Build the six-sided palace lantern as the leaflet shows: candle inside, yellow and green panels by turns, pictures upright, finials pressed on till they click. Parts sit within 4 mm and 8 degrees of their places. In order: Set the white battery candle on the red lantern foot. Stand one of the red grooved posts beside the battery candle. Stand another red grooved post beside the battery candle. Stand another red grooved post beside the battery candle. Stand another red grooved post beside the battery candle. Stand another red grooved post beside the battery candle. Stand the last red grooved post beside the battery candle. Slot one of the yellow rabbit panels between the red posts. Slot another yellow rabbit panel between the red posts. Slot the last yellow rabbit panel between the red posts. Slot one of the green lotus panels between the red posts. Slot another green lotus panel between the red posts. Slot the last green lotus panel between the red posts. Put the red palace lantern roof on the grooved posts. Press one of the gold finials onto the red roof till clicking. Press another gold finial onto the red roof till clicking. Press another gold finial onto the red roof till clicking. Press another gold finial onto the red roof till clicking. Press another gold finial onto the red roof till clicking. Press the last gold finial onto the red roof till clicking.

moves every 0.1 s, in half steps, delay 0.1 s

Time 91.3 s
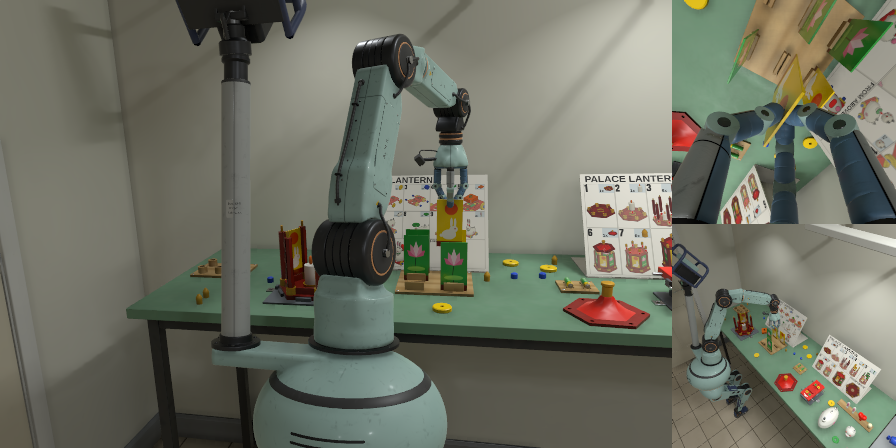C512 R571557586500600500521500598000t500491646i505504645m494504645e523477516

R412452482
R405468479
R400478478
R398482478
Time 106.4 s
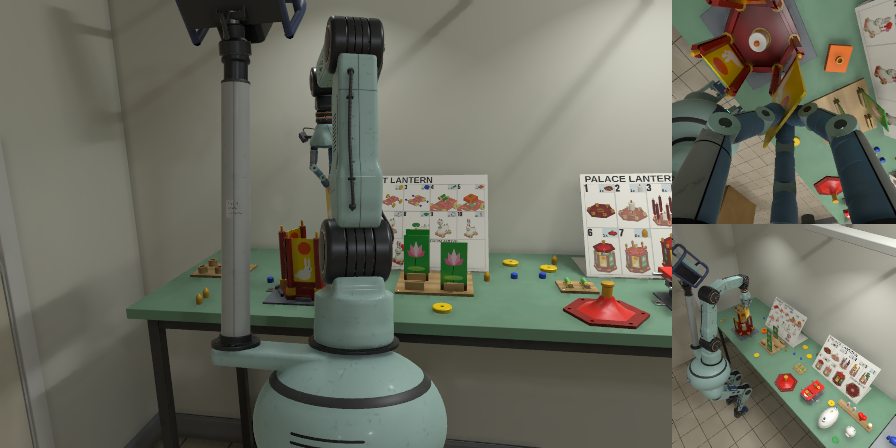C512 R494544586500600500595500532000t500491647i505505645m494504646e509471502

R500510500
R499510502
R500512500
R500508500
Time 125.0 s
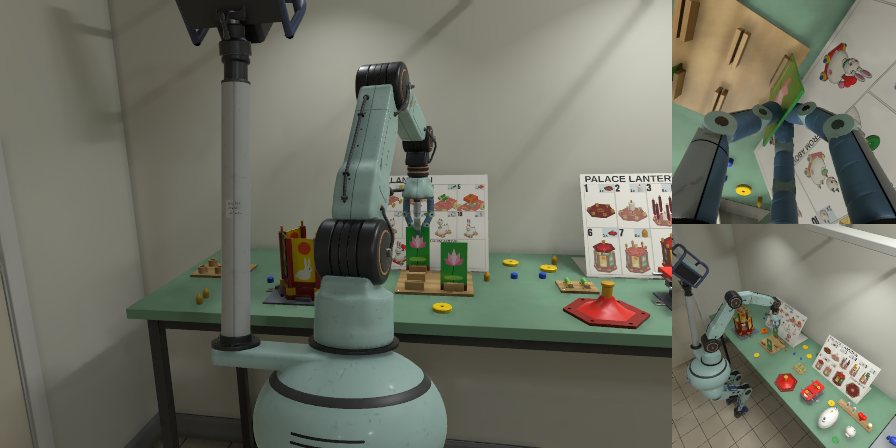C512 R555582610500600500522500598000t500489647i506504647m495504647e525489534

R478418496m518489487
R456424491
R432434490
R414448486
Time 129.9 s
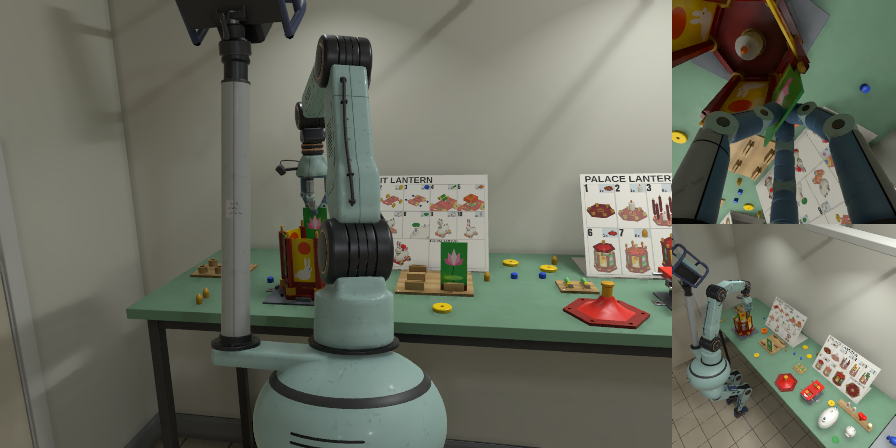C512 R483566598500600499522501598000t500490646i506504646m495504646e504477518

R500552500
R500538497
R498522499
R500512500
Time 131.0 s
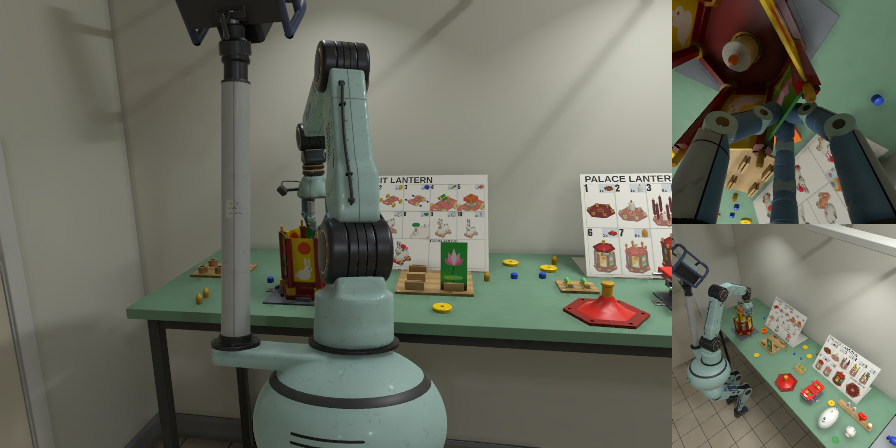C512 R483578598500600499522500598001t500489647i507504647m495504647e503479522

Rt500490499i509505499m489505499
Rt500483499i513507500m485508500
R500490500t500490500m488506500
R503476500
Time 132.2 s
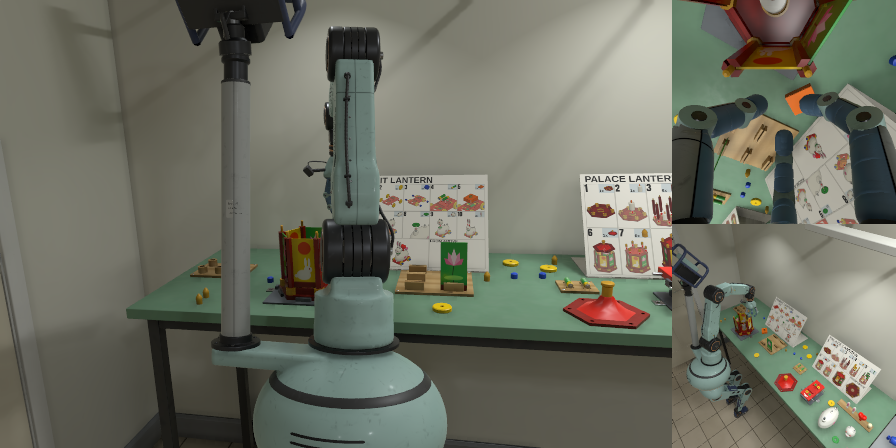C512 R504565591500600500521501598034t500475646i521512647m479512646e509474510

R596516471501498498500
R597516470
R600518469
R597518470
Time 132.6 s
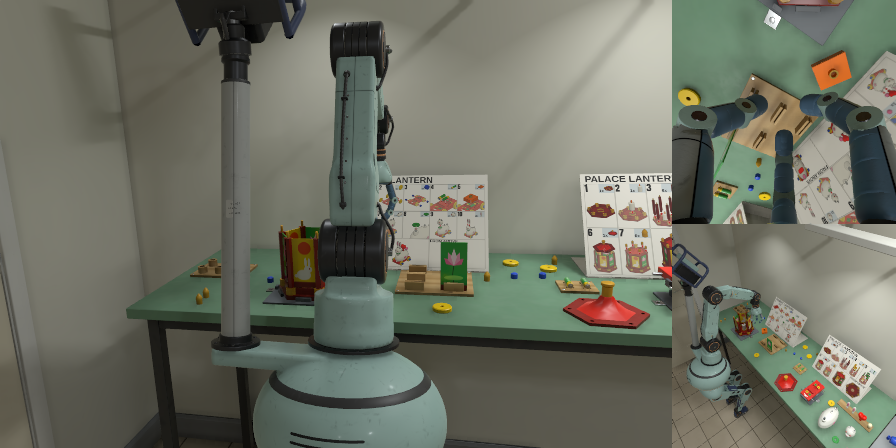C512 R529569584499600500520500598034t500475646i521512647m479512646e512472506

R596518471498498499500
R599518471
R599518471
R596516471
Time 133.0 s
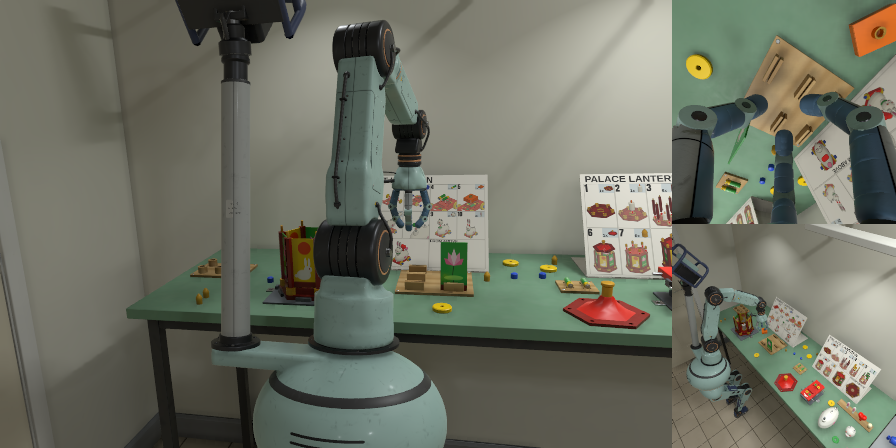C512 R550573577499600500519501598034t500475646i521512647m479512646e516473508

R589516474
R579514478
R562512483
R541508489501498498500
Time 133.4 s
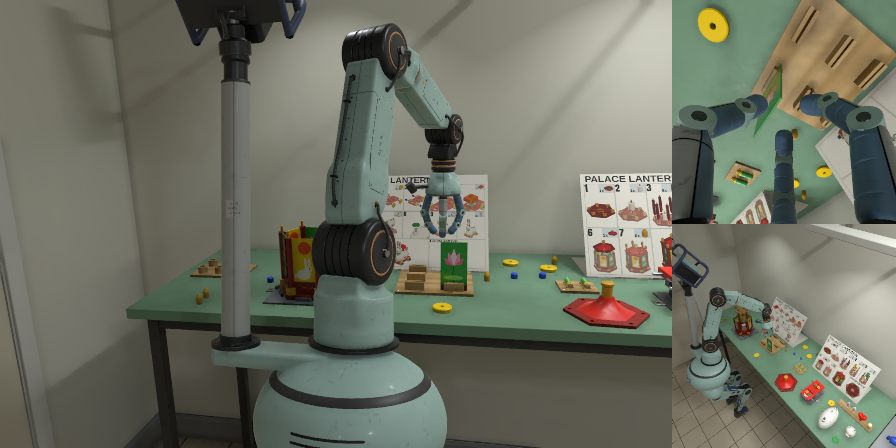C512 R567576572499600500519501598034t500475646i521512647m479512646e520475510

R523504493
R511502496
hold
hold
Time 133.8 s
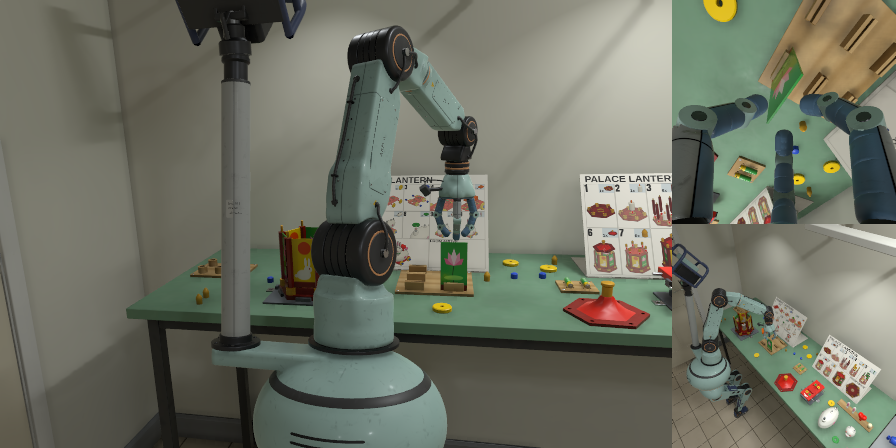C512 R573577570500600500518500598034t500475646i521512647m479512646e523475511

hold
R497508500500502500500t500505500i495497500m504498500
R494518501500504500500
R494526501500504500500t500505500i495497500m504498500
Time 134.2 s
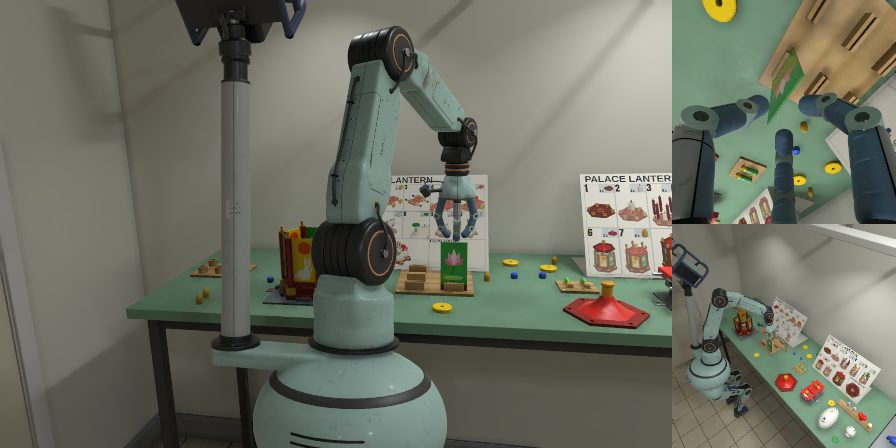C512 R573578570500600500519500598029t500478646i519511647m481511646e523475511

R497530500500504500500t500505500i495497499m504498500
R498526499t500505500i495497500m504498500
R500518500t500505500i495497500m504497500
R500508500t500505500i496498500m504497500
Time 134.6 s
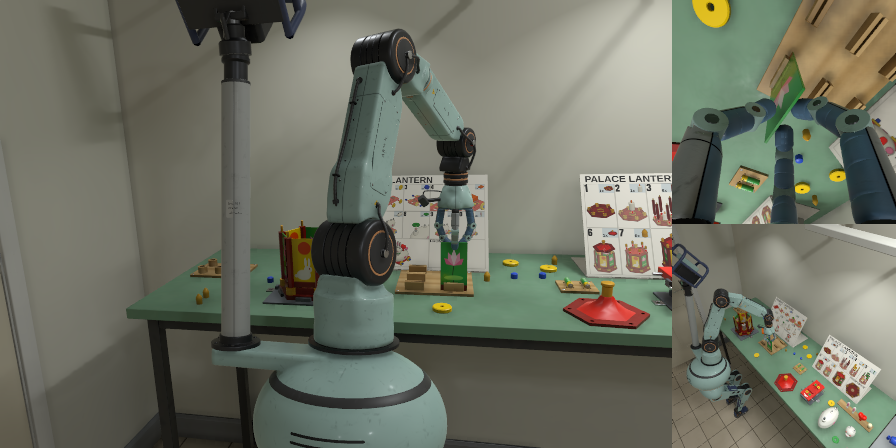C512 R572584570500600500521500598015t500485646i513507647m486509647e524477514

Rt500505500i495497500m504497500
Rt500505500i495497500m504498500
Rt500505500i495497500m504498500
Rt500500499i499499499m505498500
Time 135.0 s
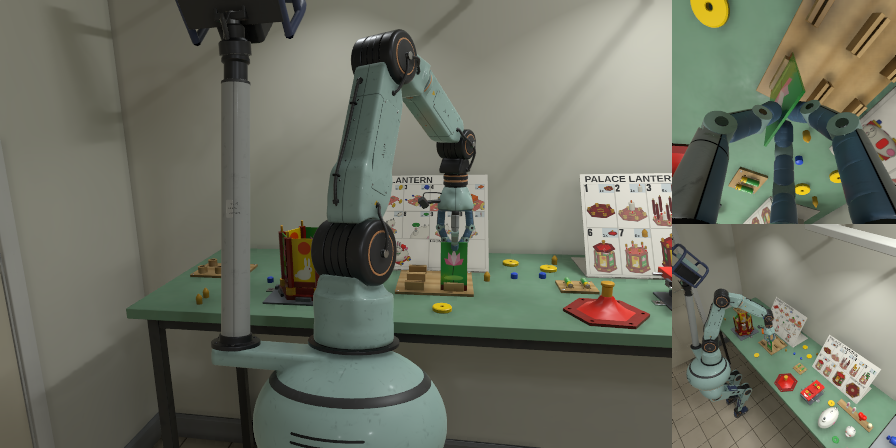C512 R572585570500600500521500598006t500489647i509505647m490506647e524477514

Rt500499500m505497500
Rm505496499
R500498500t500504499i495497498m503497498
R500488500t500510495i488493494m509494493
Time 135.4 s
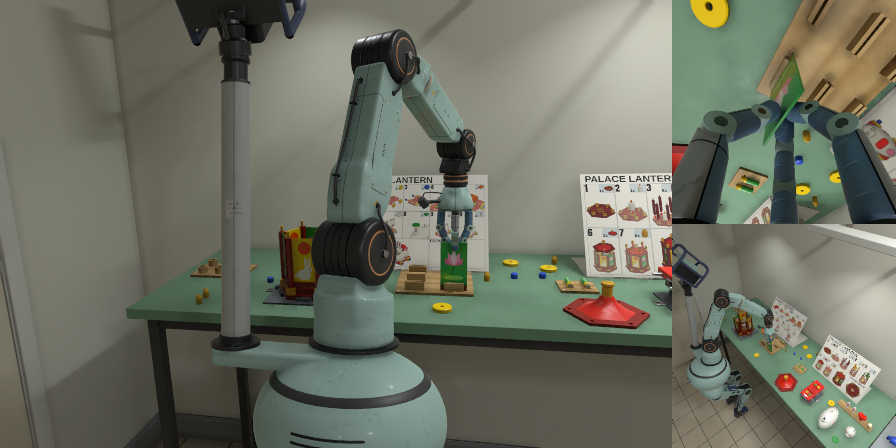C512 R572584570500600500521500598004t500488647i508505647m494504647e524477514

R500472500t500515492i483490489m515491489
R499446502t500515492i483490488m516490488
R494424501500498500500i483490488
R474420500500490500500
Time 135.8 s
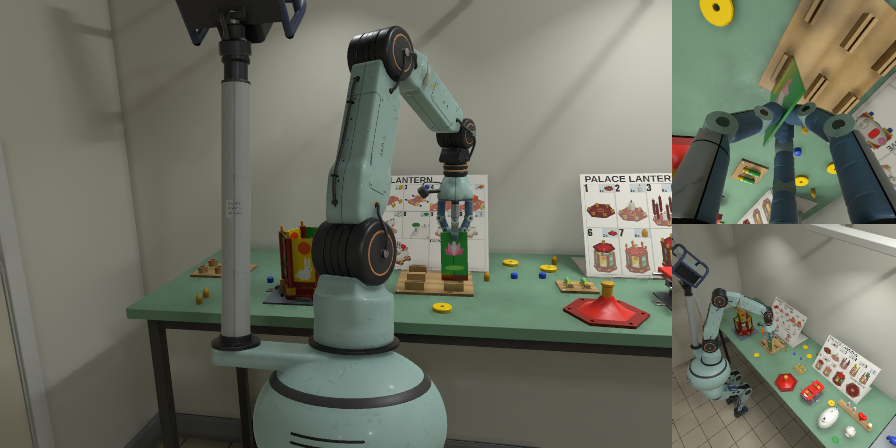C512 R572573570500600500521500598000t500490646i505504646m494504646e521474509

R452430500499482502500
R428444502497474500500
R410458501500468500500
R403464500500464500500
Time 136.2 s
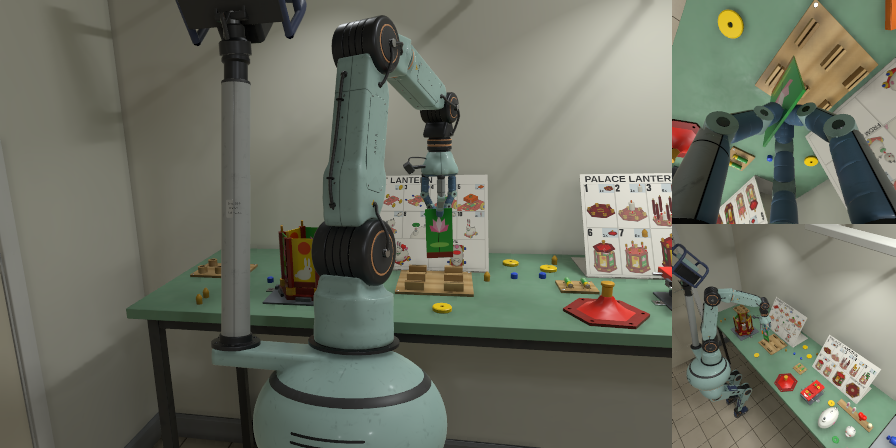C512 R560562570501600500506500600000t500490646i505504646m494504646e515472503

R404468499499462502500
R409470500499462502500
R416472500500464503500
R416470500500462503500
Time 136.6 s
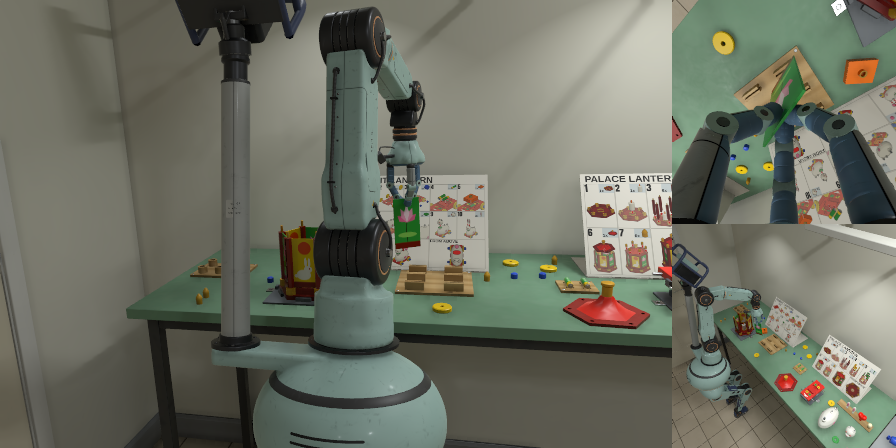C512 R539554570501600500478500598000t500490646i505504646m494504646e509469493

R416470500499462502500
R415470502499462502500
R409470502500462503500
R406468500500462503500
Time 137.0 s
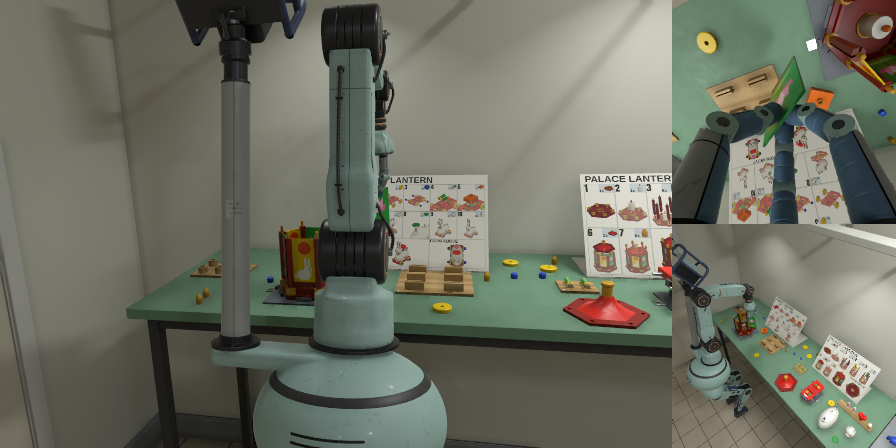C512 R518547570501600500448501586000t500490646i505504646m494504646e509468486

R402466499499464502500
R405470501499468502500
R412474502500474503500
R430482501500482503500
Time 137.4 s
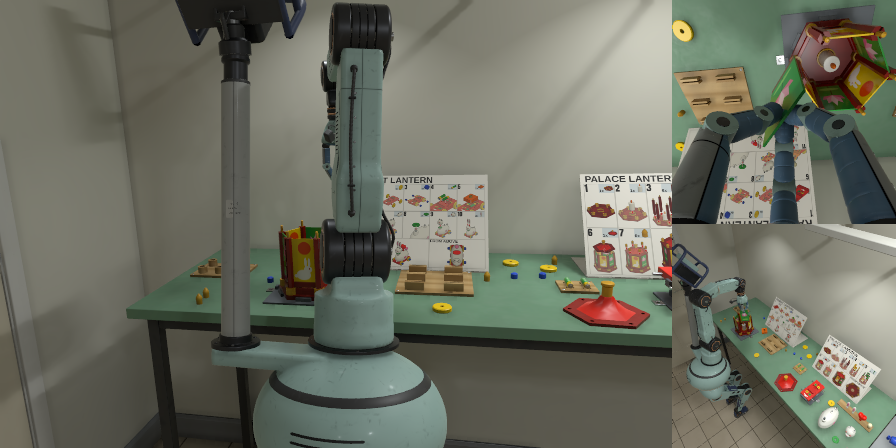C512 R500541570501600500431501572000t500490646i505504646m494504646e511468485

R453490501499490502500
R473494502
R486498502
hold
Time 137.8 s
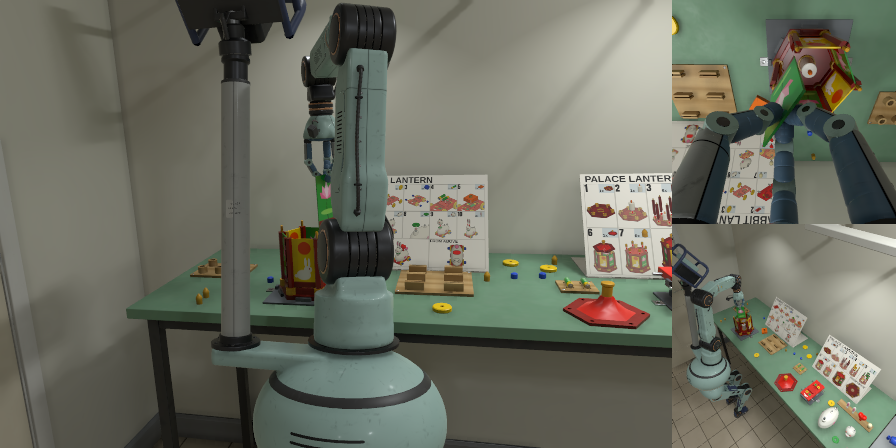C512 R491538571501600500426501567000t500490646i505504646m494504646e512469487

hold
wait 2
R500504497502498501500
R498508496
R498508496500498500500
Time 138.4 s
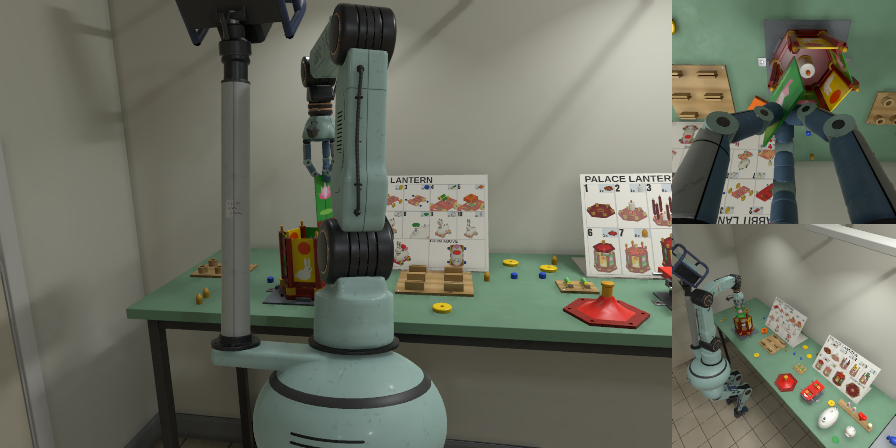C512 R491539571500600500426500567000t500490646i505504646m494504646e512469487

R498508499
R500510500
R500510500
R500510500
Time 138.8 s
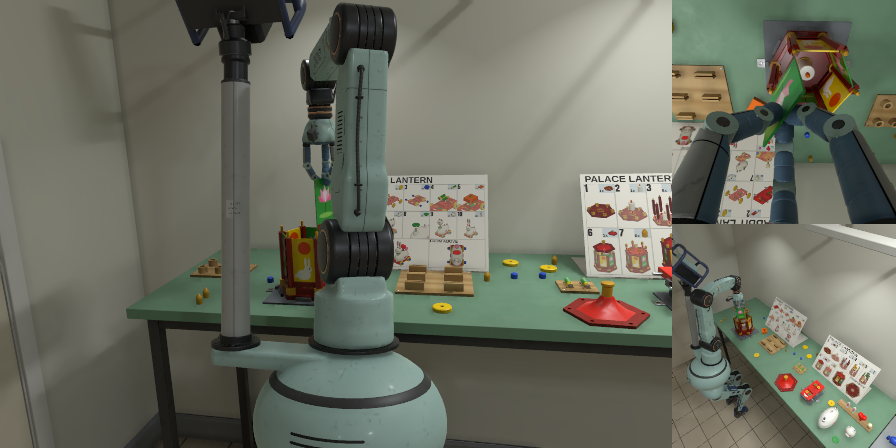C512 R490541570500600500425500566000t500490646i505504646m494504646e512469487

R500510500
R500512500
R500512500
R500510500
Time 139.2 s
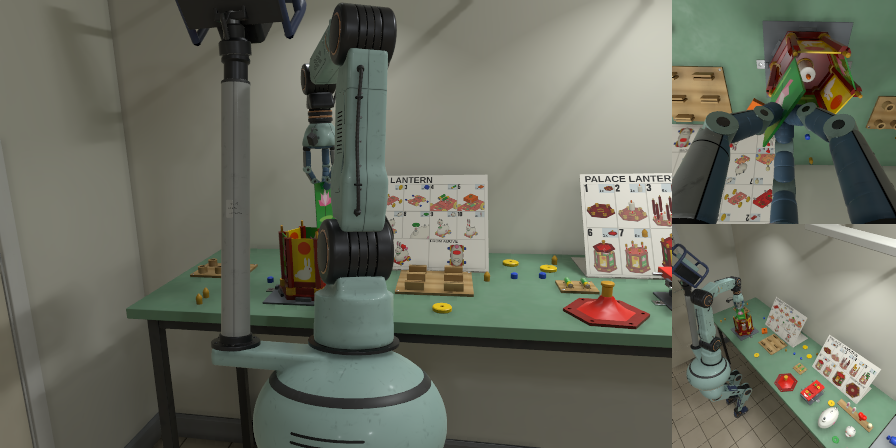C512 R490543570500600500425500566000t500490646i505504646m494504646e512469487

R500510500
R500510500
R500510500
R500510500
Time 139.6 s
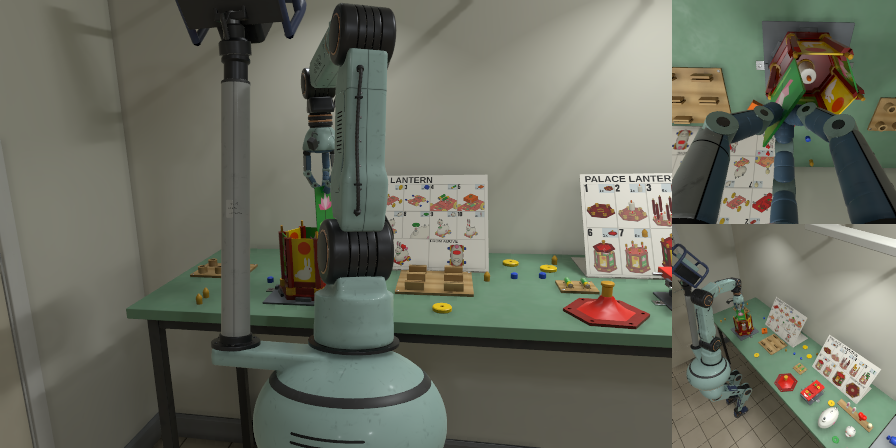C512 R490546570500600500425500566000t500490646i505504646m494504646e512469488

R500508500
hold
hold
hold
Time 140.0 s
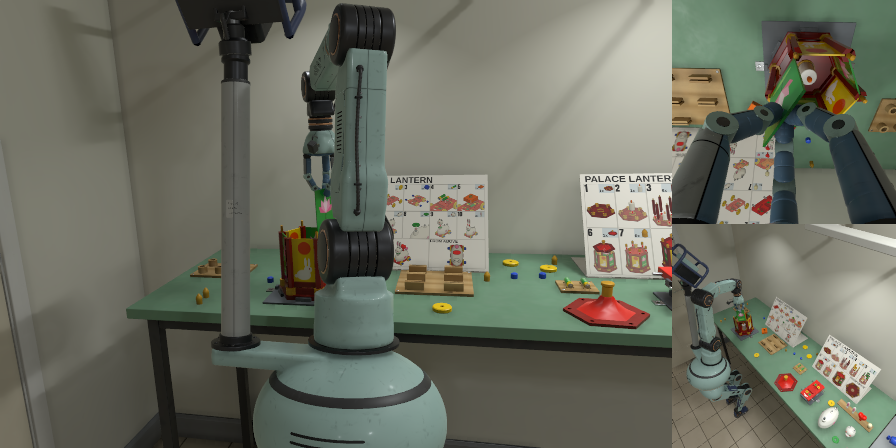C512 R490547570500600500425500566000t500490646i505504646m494504646e512469488

R502510501497500500500
R502522504496498502500
R503540505496498502500
R503556505496500502500
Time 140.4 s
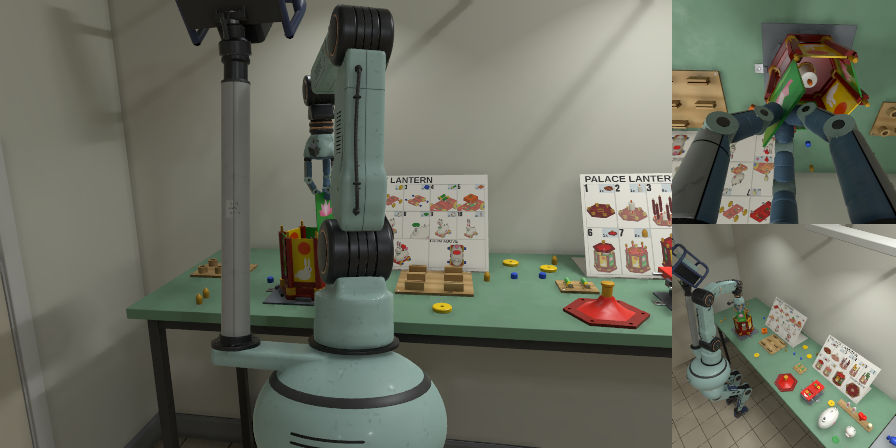C512 R491551571499600498425501566000t500490646i505504646m494504646e512469489

R502570501
R500576500
R500572500
R500566500
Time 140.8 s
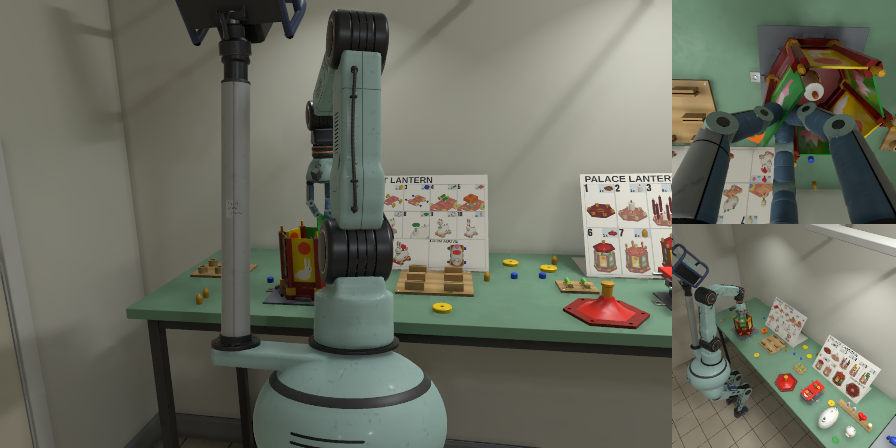C512 R491566571499600496425502566000t500490646i505504646m494504646e510470495

R500552500
R501536498
R501522498
R500514500
